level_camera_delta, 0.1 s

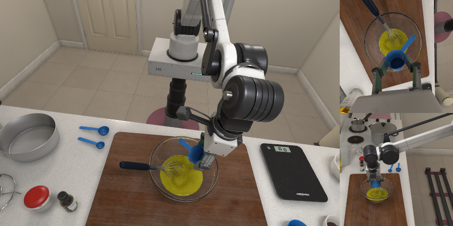R 115 449 273, -16 98 13, 15 -11 98, 46. Camera 620, 5 72 69, 100 -8 0

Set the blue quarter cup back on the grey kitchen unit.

R456497531500490517494
